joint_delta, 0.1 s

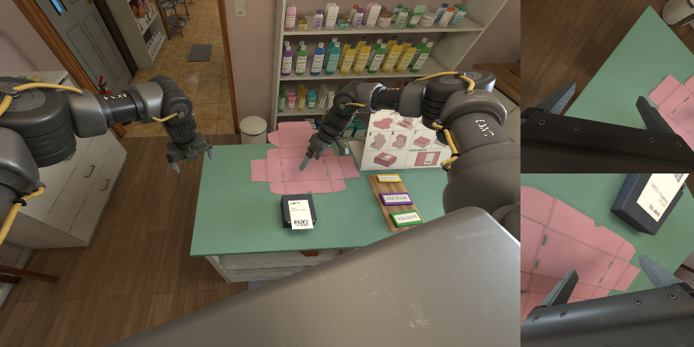R joints 80 48 -108 77 -56 16 94, 540 -376 146, -2 31 -95, -45 85 28, 110. L joints 92 -1 -115 66 -66 2 -10, 621 52 219, 17 3 -98, 18 -98 0, 110. Torso joints 933. Base. Camera 119 -23 779, 55 -19 -81, -32 -95 0

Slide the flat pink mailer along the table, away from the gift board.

R493519491444562590317500 L501501501501499500501500 B500500500
